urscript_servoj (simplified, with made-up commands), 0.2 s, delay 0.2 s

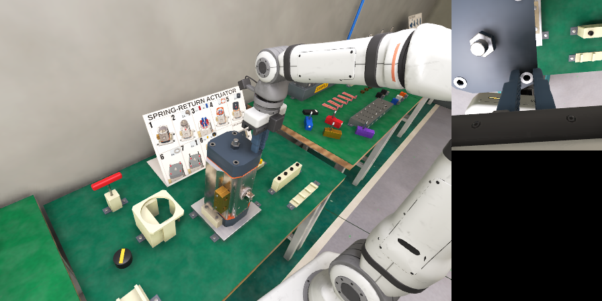R joints -2 -5 116 0 68 -8, 423 11 1039, 0 0 -100, 18 -98 0, 15. Torso joints 393. Base. Camera 59 390 1451, 61 -46 -65, -54 -84 8
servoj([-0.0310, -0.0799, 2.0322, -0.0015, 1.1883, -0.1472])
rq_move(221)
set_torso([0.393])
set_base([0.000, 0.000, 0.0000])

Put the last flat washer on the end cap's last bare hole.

servoj([-0.0308, -0.0799, 2.0326, -0.0004, 1.1880, -0.1474])
rq_move(186)
